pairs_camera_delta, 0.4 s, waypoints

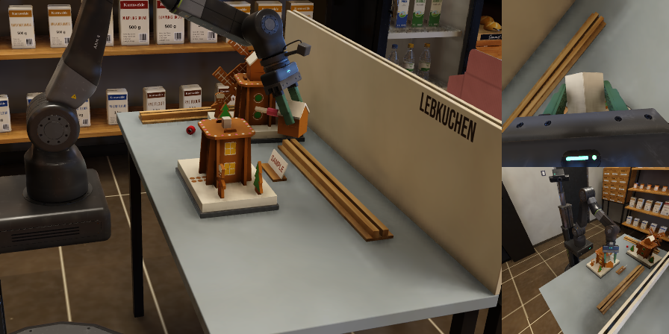R 106 -124 1642, 35 92 18, -47 34 -82, 57. Base. Camera 775, 4 -91 -40

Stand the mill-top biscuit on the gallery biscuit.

position x=-41 y=-45 z=-4 rotation rx=+0.8 ry=-16.2 rz=-6.9 grip=-2 | base forward=+0 left=+0 turn_left=+0.0
